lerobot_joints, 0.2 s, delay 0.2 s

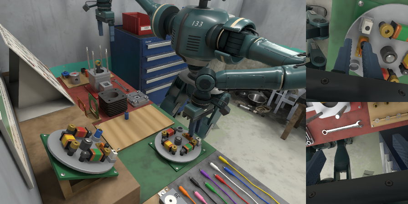R joints -15 120 28 117 -59 86 -142, 355 -323 260, 0 0 -100, 0 -100 0, 110. L joints 99 76 -113 130 -98 78 -35, 329 298 57, 1 1 -100, 100 0 1, 19. Torso joints 357. Base. Camera 805 614 525, -54 -64 -54, -78 62 5
{"right_j1.pos": -14.7, "right_j2.pos": 120.2, "right_j3.pos": 28.4, "right_j4.pos": 117.4, "right_j5.pos": -59.1, "right_j6.pos": 86.0, "right_j7.pos": -142.2, "right_grip.pos": 100, "left_j1.pos": 98.6, "left_j2.pos": 76.0, "left_j3.pos": -112.7, "left_j4.pos": 130.4, "left_j5.pos": -98.4, "left_j6.pos": 77.7, "left_j7.pos": -35.0, "left_grip.pos": 17, "t1.pos": 356.7, "forward.pos": 0.0, "left.pos": 0.0, "turn_left.pos": 0.0}

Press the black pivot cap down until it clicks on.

{"right_j1.pos": -15.4, "right_j2.pos": 120.9, "right_j3.pos": 28.8, "right_j4.pos": 116.9, "right_j5.pos": -58.8, "right_j6.pos": 85.8, "right_j7.pos": -142.3, "right_grip.pos": 100, "left_j1.pos": 96.5, "left_j2.pos": 75.0, "left_j3.pos": -113.8, "left_j4.pos": 128.8, "left_j5.pos": -99.9, "left_j6.pos": 75.4, "left_j7.pos": -35.1, "left_grip.pos": 17, "t1.pos": 355.5, "forward.pos": -0.1, "left.pos": 0.1, "turn_left.pos": 0.0}
